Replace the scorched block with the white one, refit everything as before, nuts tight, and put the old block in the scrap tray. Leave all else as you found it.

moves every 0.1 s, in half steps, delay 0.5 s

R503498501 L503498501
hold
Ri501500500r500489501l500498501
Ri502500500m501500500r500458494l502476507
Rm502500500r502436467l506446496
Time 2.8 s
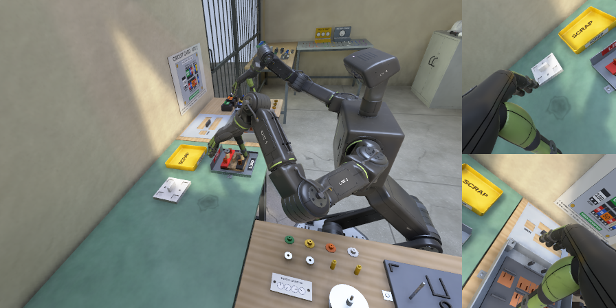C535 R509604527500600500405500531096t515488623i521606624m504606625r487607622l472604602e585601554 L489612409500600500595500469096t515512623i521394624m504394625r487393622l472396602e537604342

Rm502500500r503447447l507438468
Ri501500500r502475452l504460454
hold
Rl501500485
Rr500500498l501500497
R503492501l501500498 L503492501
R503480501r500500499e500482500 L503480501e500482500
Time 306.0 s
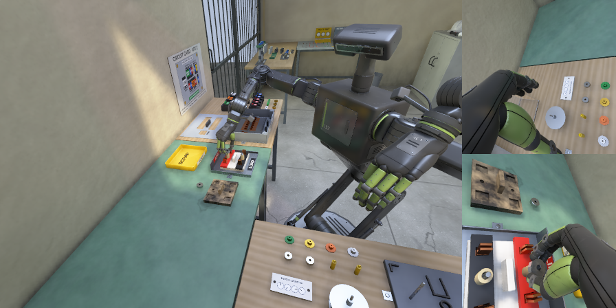C535 R483653474501600501419501442020t516530623i525563625m507567625r490542556l478542551e534588557 L575591337500600500593500536096t515512623i521394624m504394625r487393622l472396602e649594323

R500496504500604500500e455490412
R501498506500602500500
R501498506501602497500e471500422
R504498507501584497500e482488436
R506498506502558499500t506524491m499484493e491480454
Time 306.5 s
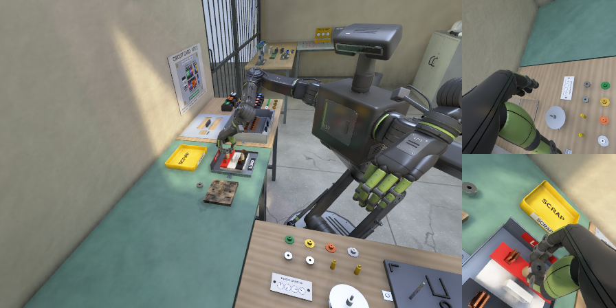C535 R483652473501600500403501525020t515530624i524562625m506568625r490543556l478542551e524587544 L575591336500600500593500536096t515512623i521394624m504394625r487393622l472396602e649594323

R508498505501540497500e496478467
R508498505499536498500e497486472
R504496502500486500500e500510507
hold
R505498504498490501500t507523492
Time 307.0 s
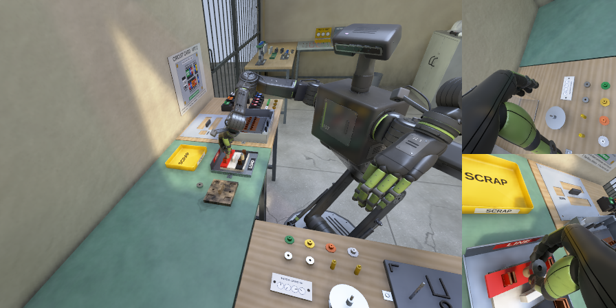C535 R481652474499600500457500590020t512530623i524561625m506568626r490543556l478542551e515586523 L575592336500600500593500536096t515512623i521394624m504394625r487393622l472396602e649594323

hold
hold
R504496502t502512497i499495499m500492497
R504494502t499500500i500500501m500499500
Rt500498500i500502500m500502500
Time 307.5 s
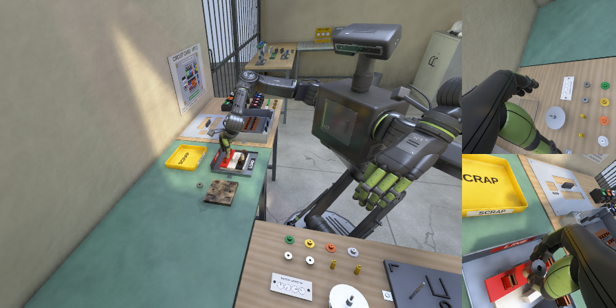C535 R481652474499600500461500592020t515530623i524562625m506568625r490543556l478542551e514585520 L575591337500600500593500536096t515512623i521394624m504394625r487393622l472396602e649593323

R504490502t500496500i500504500m500504500
R504478502t500492500i500509499m500507499r500499502l500499502e504478500
R498466497500494500500i499510499r500497503l500499504e507464496
R480462475500466500500i499507500m500501500r500498506l500499503e505468490
R461468451500438500500i500502500r500499504l501499505e503478486
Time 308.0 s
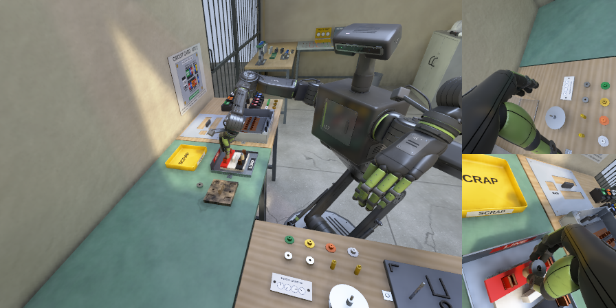C535 R481652474499600500461500592022t515529624i524563626m506569626r490543556l478542551e515585520 L575591337500600500593500536096t515512623i521394624m504394625r487393622l472396602e649593323

R448484435500424500500r500500503
R443500427500422500500i500499500r500500502l501499504
R441512424500422500500r500500502
R443518422501420502500r500500502
R444524424499420503500r500500502l500500501
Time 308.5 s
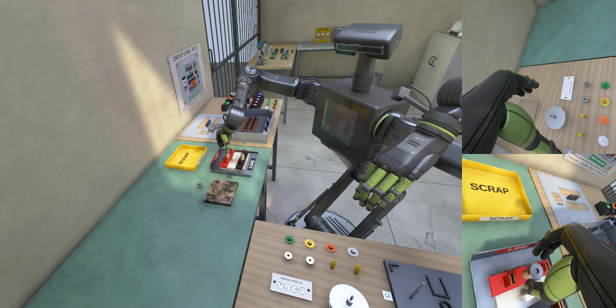C535 R479645470499600499446500584039t515521624i523574625m506575625r490540560l478540555e516579519 L575591337500600500593500536096t515512623i521394624m504394625r487393622l472396602e649593323

R446532428498422501500r500500502
R447544434498422501500
R452552441498422501500e491544475
R469552461498424501500r500500501
R484544482498428504500
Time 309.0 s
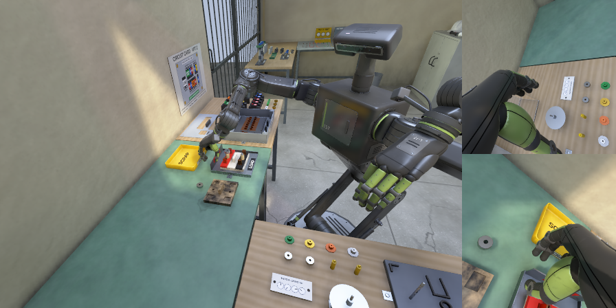C535 R463647449501600501403500525038t515520624i524573625m506573625r490541564l479539559e514581513 L575591336500600500593500536096t515512623i521394624m504394625r487393622l472396602e649593323

R492528495498454504500
R497510502497484502500
hold
hold
R502500503500500500500
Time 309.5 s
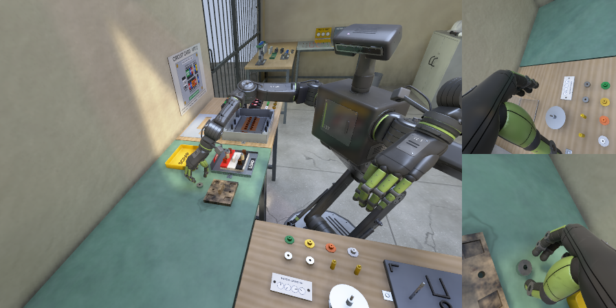C535 R451659433501600502411502454038t515520624i524573625m506573625r490540566l479539560e511592507 L575592336500600500593500536096t515512623i521394624m504394625r487393622l472396602e649594323

hold
R502500503
R504504502
R506508501
R504508502
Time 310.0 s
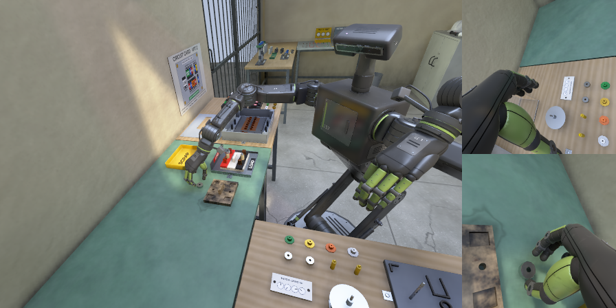C535 R450661432500600500418500442038t515520624i524573625m506573625r490540566l479539560e511596509 L575591336500600500593500536096t515512623i521394624m504394625r487393622l472396602e649594323

R504508502
R504508502
R501508502
R501506502
R501508502
R501508502
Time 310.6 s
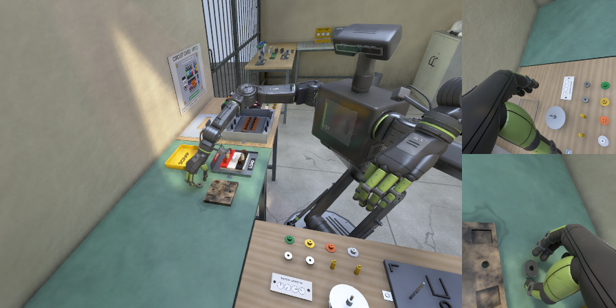C535 R451663432500600501418500442038t515520624i524573625m506573625r490540566l479539560e511597509 L575591336500600500593500536096t515512623i521394624m504394625r487393622l472396602e649594323

R501508502
R502508503
R502508503
R501498502
Rm501500500
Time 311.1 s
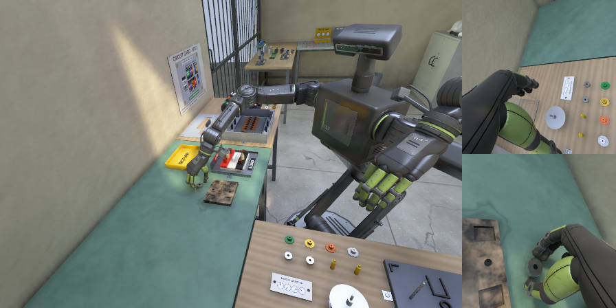C535 R451666432500600500418500442038t515520624i524573625m506573625r490540566l479539560e511598509 L575591336500600500593500536096t515512623i521394624m504394625r487393622l472396602e649594323

Rt501500501
hold
hold
Rt500501500
Rt500503500m500499500
Rt500506500i500496500m500495500
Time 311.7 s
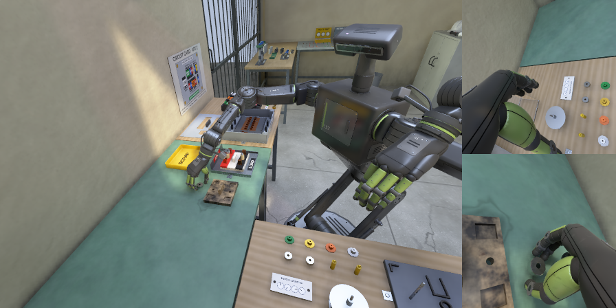C535 R451668432500600501418500442038t515520624i524573625m506573625r490540566l479539560e511599508 L575591336500600500593500536096t515512623i521394624m504394625r487393622l472396602e649594323

hold
Rt500506500i500496500m500495500
Rt500506499i500496500m500495500
Rt500506499i500496500m500495500
Rt500506500i500496501m500495500
Rt500501499i500498500m500500499
R500500504t501506498m499497498r500500499
Rt501512496i499496498m499494497r500500497l500500497
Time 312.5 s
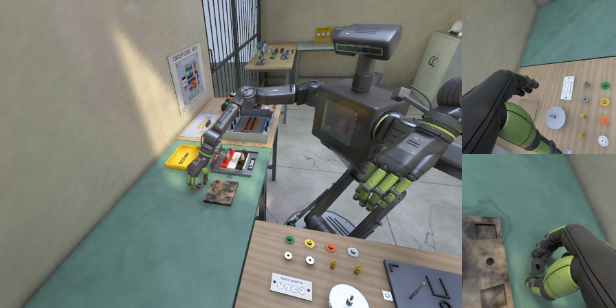C535 R451668432500600501418500442029t515525625i524569625m507568625r490540566l479539560e511599508 L575591336500600500593500536096t515512623i521394624m504394625r487393622l472396602e649594323

Rt501516496i499494498m499492498
R501494502r500500497l501500497
R501486502m500493498r499500497l501501498
R502472503500482500500l501501498
R507458507500454500500t501513496r500500497l500500498
R513450513500436500500l500500498
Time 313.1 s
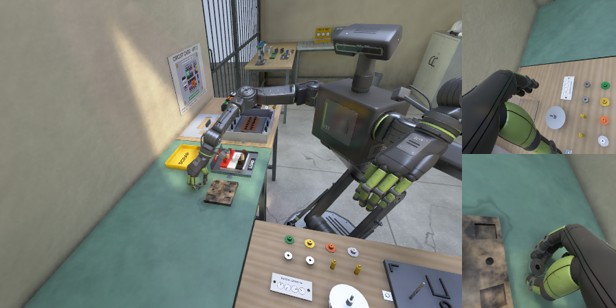C535 R451668432500600501418500442024t515527624i524566625m506566625r491540565l479539559e511599508 L575591336500600500593500536096t515512623i521394624m504394625r487393622l472396602e649594323

R519452519500428500500r500501497l500500498
R526456524500424500500
R534460528500420500500t500513497r500501498l500501498
R538462531500416500500
R544466534500412500500r500501498e496498482
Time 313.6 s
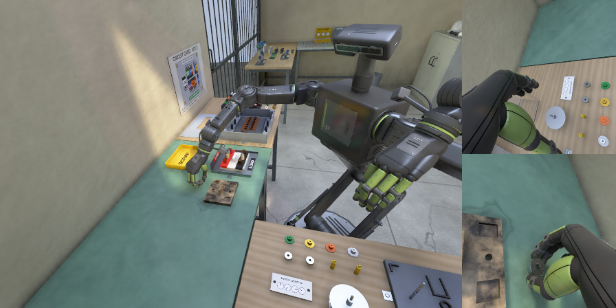C535 R452663432500600501429501430022t515528624i524566625m506565626r490540561l479540555e511599511 L575591336500600500593500536096t515512623i521394624m504394625r487393622l472396602e649594323

R547470534500412500500e496492474
R548474536500414500500e497492472
R548478536502414499500
R549480538503414501500
R551482537503414501500
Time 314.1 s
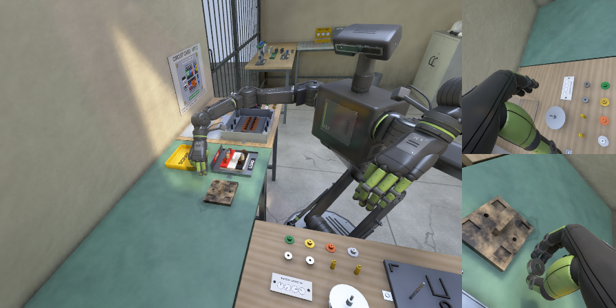C535 R459651439500600501494501400023t515528624i524566625m506565626r490541557l478541552e512603514 L575591337500600500593500536096t515512623i521394624m504394625r487393622l472396602e649594323

R550486540502414499500
R550488540502414499500e499490487
R552490538503414501500e500476500 Le501498502
R551492541503412501500e501464506
R551496541503412501500e505448511
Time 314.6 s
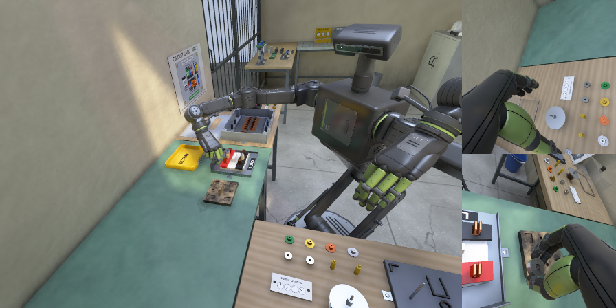C535 R472644448499600499569500428022t515528624i524566625m506565626r490542556l478541552e511601508 L575591336500600500593500536096t515512623i521394624m504394625r487393622l472396602e649594323

R551498541503414501500e508442516
R551504541503414501500e508458521
R549508538501414502500e508464521
R539518532501414502500e510452508
R527524525503418501500e509458499
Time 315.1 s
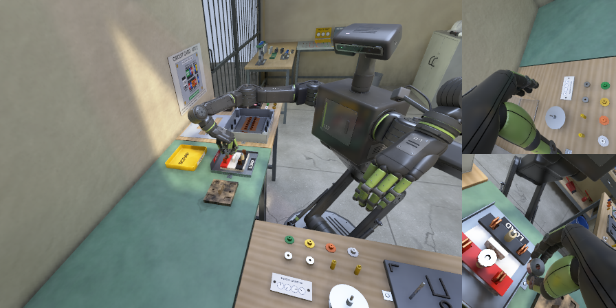C535 R485641458500600499600500501022t515528624i524566625m506565626r490542556l478541552e511596508 L575591336500600500593500536096t515512623i521394624m504394625r487393622l472396602e650593323

R516520514502448499500e503484498
R506514506500482500500e500502500
R502510503e499504498
R500506504500500500500
hold
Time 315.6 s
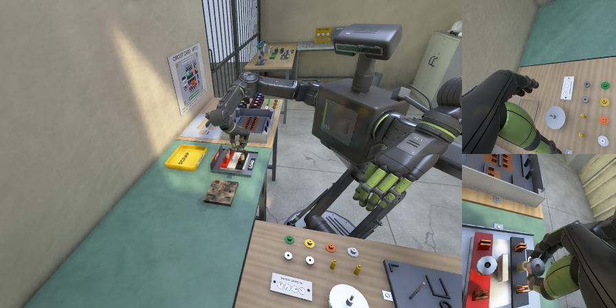C535 R498644468500600499567501574022t515528624i524566625m506565626r490542556l478541552e514582513 L575591337500600500593500536096t515512623i521394624m504394625r487393622l472396602e649593323

R501498502
hold
hold
hold
R502502503502500499500
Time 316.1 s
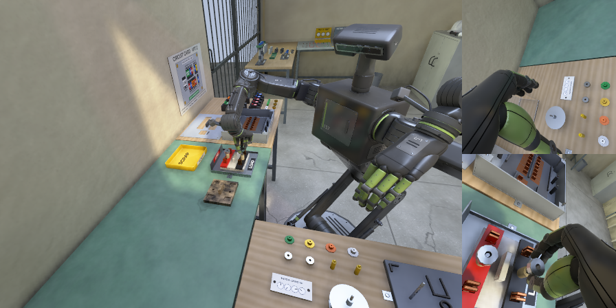C535 R500648469500600499548500588022t515528624i524566625m506565626r490542556l478541552e514581513 L575591336500600500593500536096t515512623i521394624m504394625r487393622l472396602e649593323

R504506502
R503508501
R501506502
R502506503
R502508503
R502508503
R501506502
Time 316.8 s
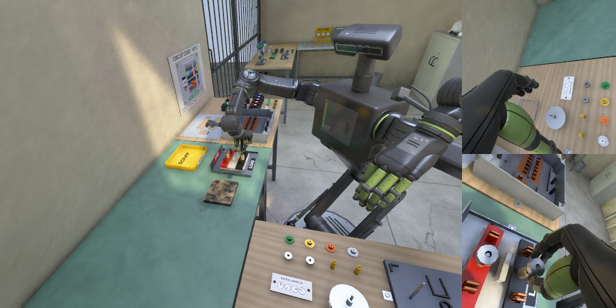C535 R500649469501600500548499588022t515528624i524566625m506565626r490542556l478541552e514581512 L575591336500600500593500536096t515512623i521394624m504394625r487393622l472396602e649593323

hold
hold
R499502503500516500500
R499502503500538500500
R500502504500566500500e501510516
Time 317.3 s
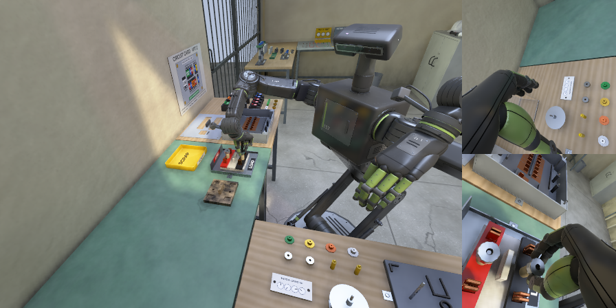C535 R500651469501600500548499588023t515528624i524566625m506565625r490542556l478541552e513583512 L575591336500600500593500536096t515512623i521394624m504394625r487393622l472396602e649593323

R500502504500592500500
R500502504500602500500e506510541
R501502506497604499500
R501502506498606501500e516508568
R501502506500606500500
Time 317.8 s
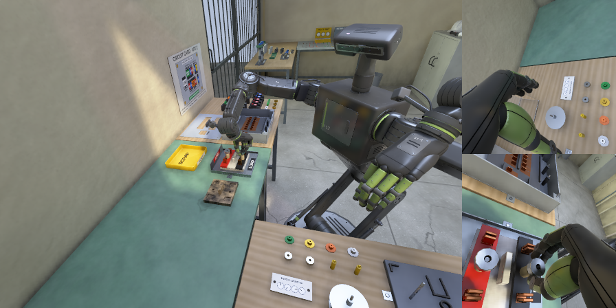C535 R500651469501600501564499577022t514528624i524565625m506565625r490542556l478541552e513584512 L575591336500600500593500536096t515512623i521394624m504394625r487393622l472396602e649593323

R500502504500604500500e529500578
R500502504497604499500
R501500506498606501500e546498587
R501500506500606500500t504513497i499494498m500492497r499501499l500501499e550510584
R500500504498604501500
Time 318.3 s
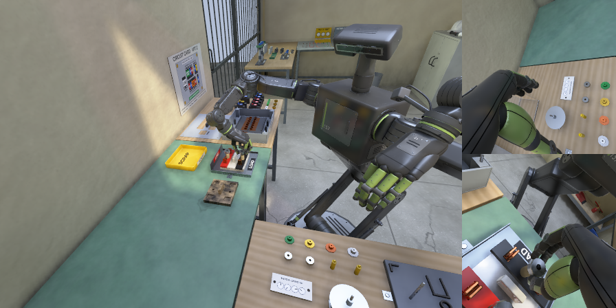C535 R501652469500600500600500492022t513528624i524565625m506566625r490542556l478541552e515586524 L575591336500600500593500536096t515512623i521394624m504394625r487393622l472396602e649593323

R500500504498602501500
R500500504497592499500e548492551
R502500503497580499500
R502498503500572500500
R502498503500568500500e520504521
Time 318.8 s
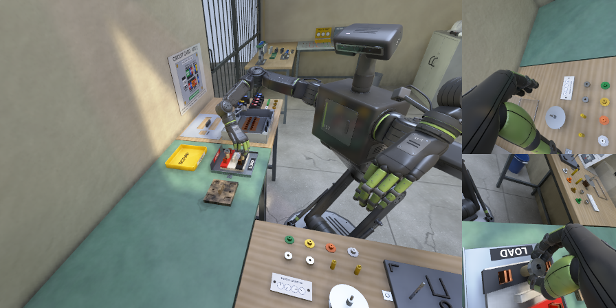C535 R501652469500600501548501412022t513529624i524566625m506566626r490542556l478542551e526587547 L575591336500600500593500536096t515512623i521394624m504394625r487393622l472396602e649593323

R504500502497566499500t502511497i498491498e513520518
R504498502497566499500e505526509
R504498502500570500500e493526497
R503498501500578500500
R503498501500584500500
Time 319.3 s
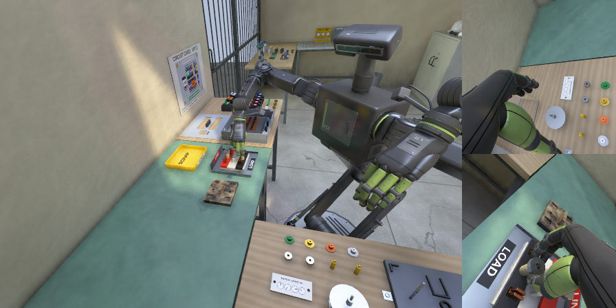C535 R501652470500600501472501404022t515529624i524566625m506566625r490543555l478542551e537585559 L575591336500600500593500536096t515512623i521394624m504394625r487393622l472396602e649594323

R503498501500590500500
R502500499500596500500
R502500499499602498500
R502500499499604498500
R502500499500604500500e447494399
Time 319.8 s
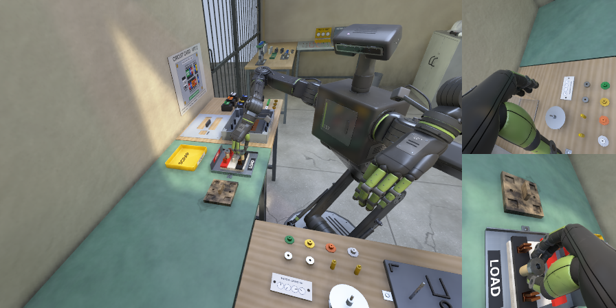C535 R501652469500600500418500443022t515529624i523566625m506566625r490543555l478542551e536591559 L575591337500600500593500536096t515512623i521394624m504394625r487393622l472396602e649594323

R502502499502604499500e459474396
R502502499501604497500e474456401
R503502501501604497500e486454412
R503502501502606499500e492458423
R503502501502592499500e499462437
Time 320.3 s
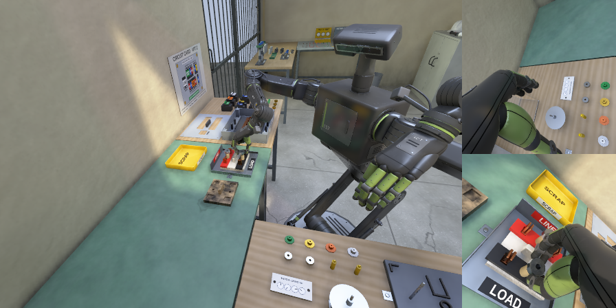C535 R501652469500600499405501531022t515528624i523566625m506566625r490543555l478542551e521588539 L575591337500600500593500536096t515512623i521394624m504394625r487393622l472396602e649594323

R502502499500552500500
hold
hold
R503502501499500498500
R501498502500500500500
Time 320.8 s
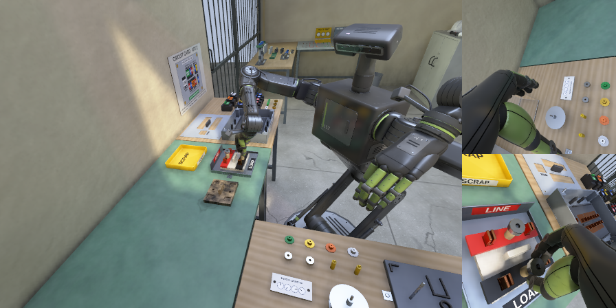C535 R501652469500600500464500593022t515528624i523566625m506565625r490543555l478542551e515578516 L575591337500600500593500536096t515512623i521394624m504394625r487393622l472396602e649593323

hold
hold
hold
R501498502
hold
hold
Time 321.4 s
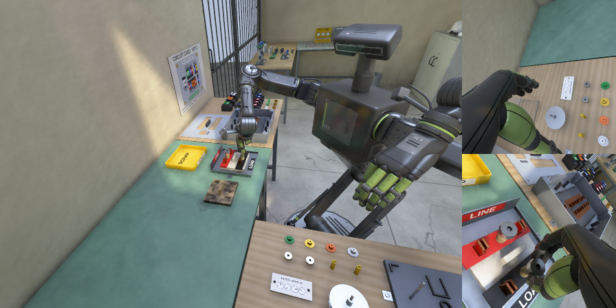C535 R501652469499600501486499599022t515528624i523565625m506565625r490543555l478542551e515576512 L575591337500600500593500536096t515512623i521394624m504394625r487393622l472396602e649594323

hold
R501500502500496500500t501511497i499494498m500494498
R503502501499484498500t500505499i500497499m500498499
R502502499497448499500t500499500i500501500m500501500
R502500499498412501500t500497500i500502500m500503500
R504498500500398500500t500494500i500504500m500504500e515484547
R504496500500394500500t500494500i500505500m500504500r500499504l500499503
R504496502499394503500i500505500m500504500
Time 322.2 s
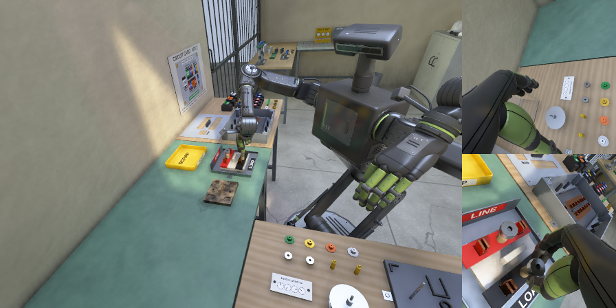C535 R501652469499600501484499599023t515528624i523566625m506565625r490543555l478542551e515576512 L575591336500600500593500536096t515512623i521394624m504394625r487393622l472396602e649593323

R505496504499396503500t500498500i500502500r500498507l501498506e531526603
R505496504498396501500m500501500r500499504l501499503e542548617
R501498506498398501500i500499500m500499500r500500502
R501498509499402503500i500499500r500500502l500500502
R501496506501406502500
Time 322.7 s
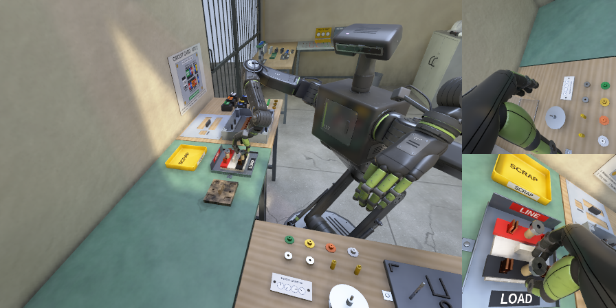C535 R501652469501600500415500553034t515523624i524571625m506572625r490542557l478541552e518573523 L575591336500600500593500536096t515512623i521394624m504394625r487393622l472396602e649593323

R500498504501416502500r500500502
R498498504500426500500r500500502l501500501
R499498506500432500500l501500501
R498498504498434501500
R498500504498436501500r500499501l500499501e503518505
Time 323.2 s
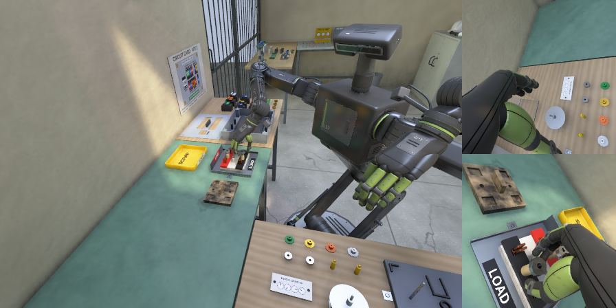C535 R502652469500600500408501460036t515521624i524572625m506572625r490541563l478540557e530583551 L575591337500600500593500536096t515512623i521394624m504394625r487393622l472396602e649594323

R499500506501436502500e494528499
R500498504501430502500e486534492
R499498503500422500500e475534482
R499500503500416500500
R499500503500408500500
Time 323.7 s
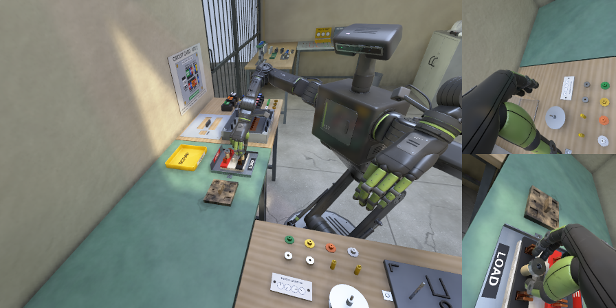C535 R502652470500600500455500411036t515521624i524572625m506572625r490541565l479540559e538587561 L575591337500600500593500536096t515512623i521394624m504394625r487393622l472396602e649593323

R500500500500400500500
R500500500500396500500
R500498500501394502500
R500498500501394502500
R500498500501394502500e458490413
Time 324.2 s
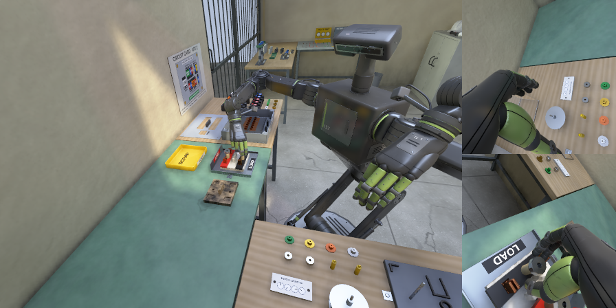C535 R501652470500600500525500403036t515521624i524572625m506572626r490540566l478539559e533595557 L575591337500600500593500536096t515512623i521394624m504394625r487393622l472396602e649594323

R499500503501394502500e466478415
R498498501501396502500 Le500500500
R500498500501396502500e481478432
R499496498502394503500e489458436
R500498500502394503500e496458451
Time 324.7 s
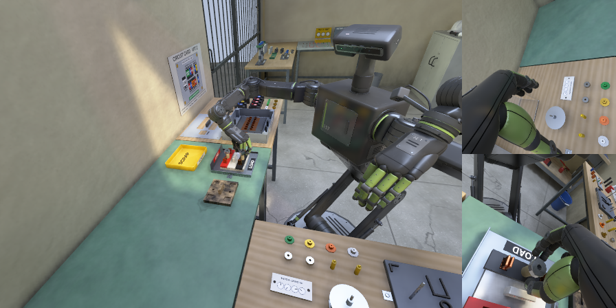C535 R501652470500600499595499468036t515521624i524572625m506572626r490540566l478539559e519597537 L575591337500600500593500536096t515512623i521394624m504394625r487393622l472396602e649594323

R500496500501400502500e501456464
R501498502500436500500
R501498502500476500500
hold
hold
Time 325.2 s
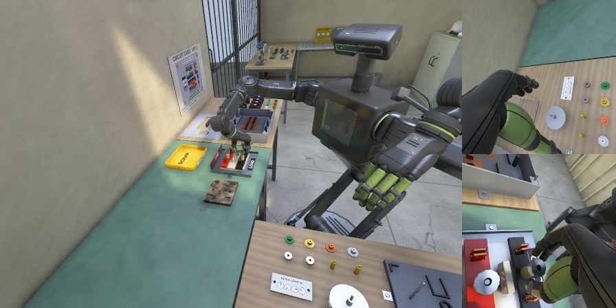C535 R500651469500600500578500563036t515521624i524572625m506572626r490540566l478539559e513590517 L575592336500600500593500536096t515512623i521394624m504394625r487393622l472396602e649593323

R501500502500504500500t500504500i500496500m500495500
Rt500505500
R502498503500504500500i500496500m500495500
R502498503498504501500t500504500i500496500
R501498502498506501500t500504500i500496500m500500499
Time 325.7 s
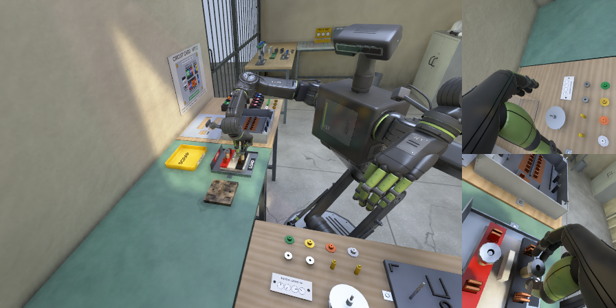C535 R500651469500600500548500588036t515521624i524572625m506572626r490540566l478539559e513584512 L575591337500600500593500536096t515512623i521394624m504394625r487393622l472396602e649593323

R501498502500510500500t500501500i500496500e501496497
R501498502499520498500i501500500m500499499e500498500
R500498504500536500500t501506498i500498499m500495499r500500499
R501500506500564500500t501513497i499494498m500492498r500500497l501501497
R501500506500588500500t501515496i498493498m500492498e504508530
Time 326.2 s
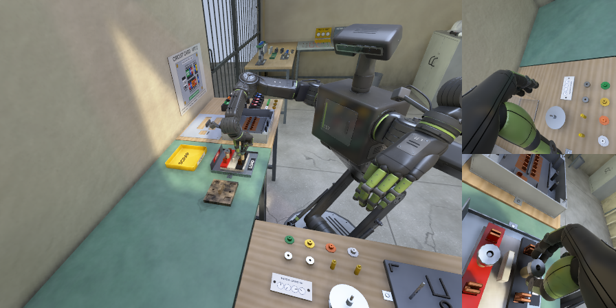C535 R500651469500600500551500586026t515526624i524567625m506568626r490540566l478539559e513584513 L575591336500600500593500536096t515512623i521394624m504394625r487393622l472396602e649594323

R501498506499600498500t502512497i499495499m500494498r500500497
R501498506500602500500t503514496i499495499m500493498r500500497l501501498e513506555
R501498506500602500500t503515496i499494499l501500498
R504498507498602501500t503516496i499493498m500492497r500500497l500500498e524506577
R504498507498602501500m500491497r500501497l500500498e533502583
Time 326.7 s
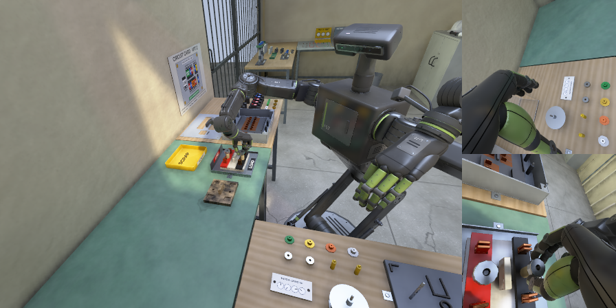C535 R500651470500600500580500560023t514528624i524565625m506566625r490540564l479539558e513585515 L575592336500600500593500536096t515512623i521394624m504394625r487393622l472396602e649593323

R503498505498602501500l500500498e539500582
R503498505498604501500
R503498505498602501500r500501498l500501498e551498579
R503498505498602501500
R503496505498600501500e555490562
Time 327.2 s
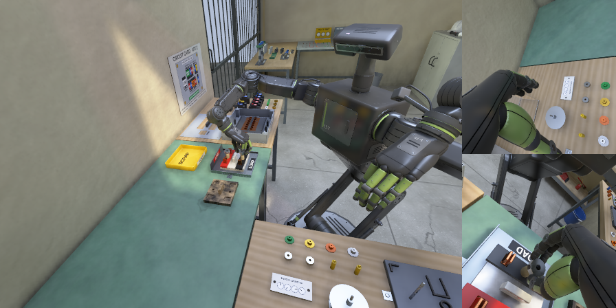C535 R501651470500600501595501468022t514529624i524564625m506567625r490540560l479540554e517587530 L575591336500600500593500536096t515512623i521394624m504394625r487393622l472396602e649593323

R502496503498588501500t504514496m499489496r500501499l500501499
R502496503498574501500
R504496502498568501500
R504496502498566501500e519494516
R504496502500564500500e509512511
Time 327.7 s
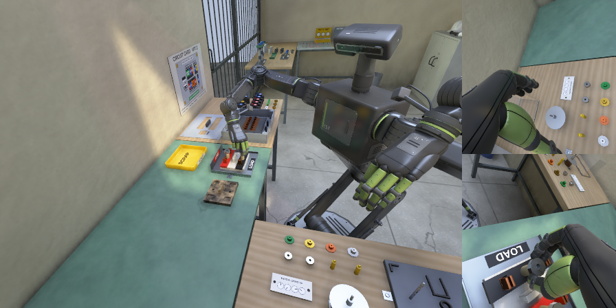C535 R501652470500600501526501404022t514530624i524566625m507568626r490541557l478541552e530587551 L575591336500600500593500536096t515512623i521394624m504394625r487393622l472396602e649593323

R504496502500564500500e501524506
R503496501501568502500e492528502
R503496501501574502500e479528485
R501496502499582503500e467524469
R502496499501590502500
